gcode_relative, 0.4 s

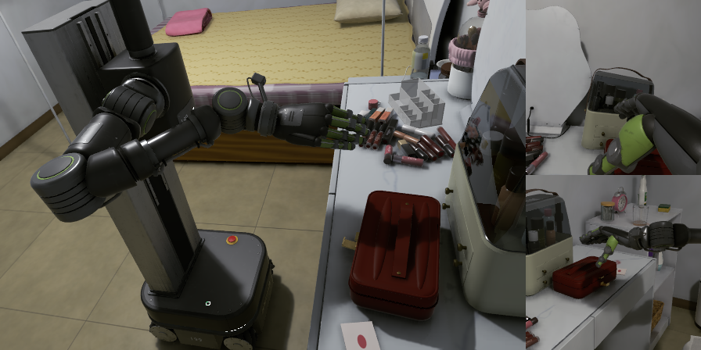R 524 -171 194, 61 39 -69, 78 -42 45, 83, tips 16 -2 113, 25 100 110, 7 102 114, -11 102 110, -29 98 91. Camera 571 -795 586, -26 75 -61, 96 22 -14

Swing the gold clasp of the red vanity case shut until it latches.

G91 G1 X-4.0 Y-63.4 Z-43.6 A-12.5 B-8.7 C-5.3 S83.5
